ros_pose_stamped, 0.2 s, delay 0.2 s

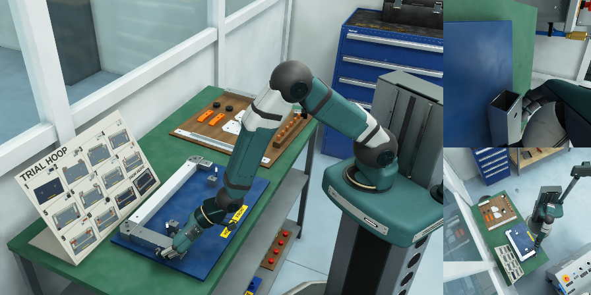R 594 -221 861, 30 -71 -63, 86 49 -15, 50, tips 15 14 124, 21 80 125, 4 79 125. Base. Camera 921 562 1746, -45 -70 -55, -84 54 1
pose: {position: {x: 0.5936, y: -0.2214, z: 0.8615}, orientation: {x: 0.424, y: 0.797, z: -0.271, w: 0.334}}
gripper: {position: 0.0504}
thumb: {thumb_x: 0.0153, thumb_y: 0.0140, thumb_z: 0.1245}
index: {index_x: 0.0215, index_y: 0.0802, index_z: 0.1255}
middle: {middle_x: 0.0042, middle_y: 0.0787, middle_z: 0.1253}
base: {forward: 0.0000, left: 0.0000, turn_left: 0.000}

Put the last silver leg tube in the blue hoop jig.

pose: {position: {x: 0.5936, y: -0.2215, z: 0.8825}, orientation: {x: 0.424, y: 0.798, z: -0.270, w: 0.334}}
gripper: {position: 0.0493}
thumb: {thumb_x: 0.0148, thumb_y: 0.0145, thumb_z: 0.1244}
index: {index_x: 0.0209, index_y: 0.0789, index_z: 0.1255}
middle: {middle_x: 0.0042, middle_y: 0.0796, middle_z: 0.1253}
